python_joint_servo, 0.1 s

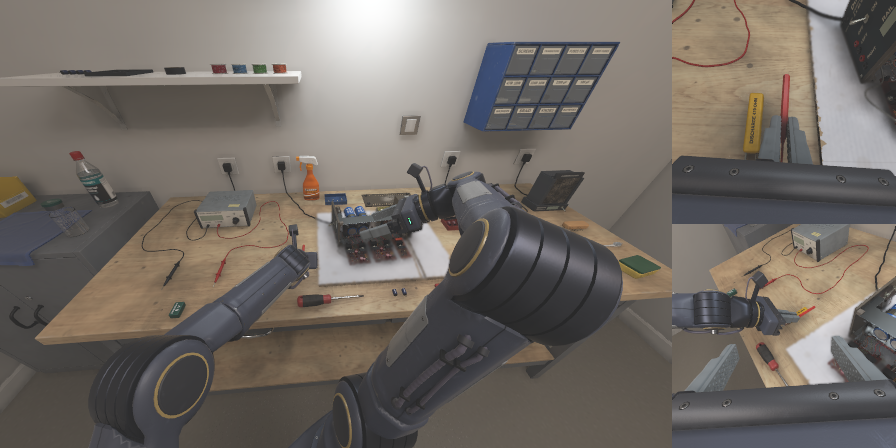R joints 33 -13 -39 96 42 86 86, 265 -489 261, 77 34 -54, 30 -94 -16, 105. L joints -54 75 12 53 123 -31 44, 472 -416 60, 50 -54 -67, -74 -67 -2, 7. Torso joints 446. Camera 28 -70 615, 52 -61 -60, -76 -65 0
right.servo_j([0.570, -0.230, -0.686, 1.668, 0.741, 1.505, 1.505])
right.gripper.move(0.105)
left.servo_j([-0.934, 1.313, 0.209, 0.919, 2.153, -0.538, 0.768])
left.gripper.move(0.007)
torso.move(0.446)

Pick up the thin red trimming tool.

right.servo_j([0.530, -0.156, -0.610, 1.646, 0.710, 1.511, 1.611])
right.gripper.move(0.071)
left.servo_j([-0.902, 1.196, 0.145, 1.118, 2.053, -0.331, 0.802])
left.gripper.move(0.000)
